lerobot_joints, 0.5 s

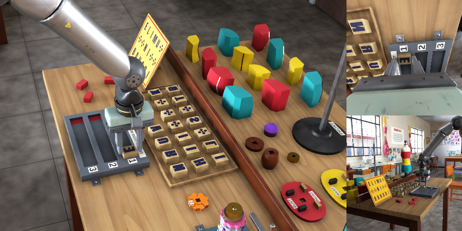R joints -19 31 -11 110 9 40 92, 520 79 827, 0 0 -100, -100 0 0, 41. Torso joints 447. Base. Camera 277 -789 1643, 30 73 -62, 94 -34 5
{"j1.pos": -18.6, "j2.pos": 31.2, "j3.pos": -11.4, "j4.pos": 109.6, "j5.pos": 8.7, "j6.pos": 39.8, "j7.pos": 91.9, "grip.pos": 37, "t1.pos": 446.6, "forward.pos": 0.0, "left.pos": 0.0, "turn_left.pos": 0.0}

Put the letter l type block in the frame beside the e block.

{"j1.pos": -15.6, "j2.pos": 36.6, "j3.pos": -11.8, "j4.pos": 93.8, "j5.pos": 8.7, "j6.pos": 50.3, "j7.pos": 89.8, "grip.pos": 43, "t1.pos": 446.5, "forward.pos": -0.3, "left.pos": 0.0, "turn_left.pos": 0.0}
